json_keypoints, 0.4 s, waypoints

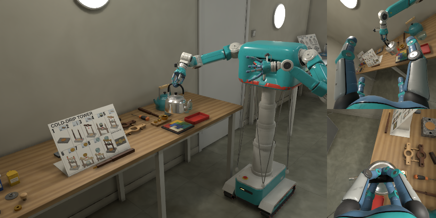R 649 -351 321, 66 10 -75, -40 -79 -46, 0, tips 0 -5 123, 6 0 123, 0 5 124, -6 0 124. L 425 60 445, 43 -89 -14, -90 -43 -1, 126, tips 0 73 123, 73 0 123, 0 -73 123, -73 0 123. Base. Camera 1989 935 864, -64 -68 -36, -71 70 -4
{"right": {"points": [570.1, -363.5, 410.7, 653.1, -343.5, 325.7, 645.1, -359.4, 316.6], "thumb": [0.0, -5.0, 123.2], "index": [5.8, 0.0, 122.6], "middle": [0.0, 5.2, 123.7], "ring": [-5.9, 0.0, 124.4]}, "left": {"points": [373.6, 167.4, 461.8, 359.6, 28.7, 444.9, 491.1, 92.2, 446.1], "thumb": [0.0, 72.7, 123.1], "index": [72.8, 0.0, 123.1], "middle": [0.0, -72.8, 123.1], "ring": [-72.8, 0.0, 123.1]}, "base": [0.0, 0.0, 0.000]}

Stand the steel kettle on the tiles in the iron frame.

{"right": {"points": [567.6, -363.4, 396.9, 650.3, -343.6, 311.8, 642.2, -359.3, 302.5], "thumb": [0.0, 18.1, 106.1], "index": [-22.1, 0.0, 98.7], "middle": [0.0, -25.9, 98.6], "ring": [27.9, 0.0, 95.3]}, "left": {"points": [372.8, 167.8, 461.9, 358.9, 29.0, 445.0, 490.4, 92.5, 446.4]}, "base": [0.5, 0.0, 0.000]}
